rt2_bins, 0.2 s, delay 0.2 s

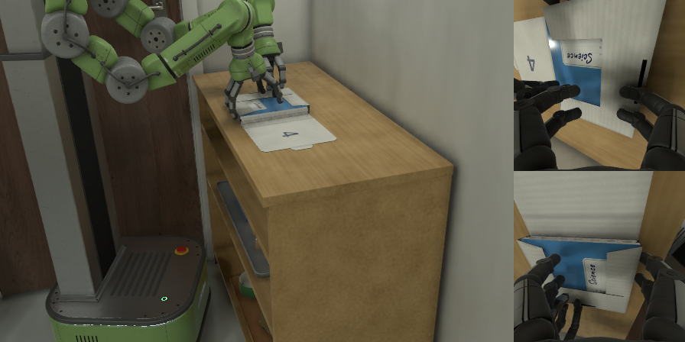R 435 -3 40, 12 22 -97, -91 -36 -19, 113, tips 19 -65 147, 18 64 147, -18 64 147, -18 -65 146. L 477 92 43, 15 -39 -91, -33 85 -42, 51, tips 18 34 133, 18 -33 133, -18 -33 133, -18 34 133. Base. Camera 591 -1445 545, -10 89 -44, 99 9 -5

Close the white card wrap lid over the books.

0 130 121 143 128 128 128 43 128 135 127 128 132 128 128 122 127 128 136 128 128 128 128 128 128 128 151 128 128 128 128 128 128 128 128 128 128 128 128 128 128 128
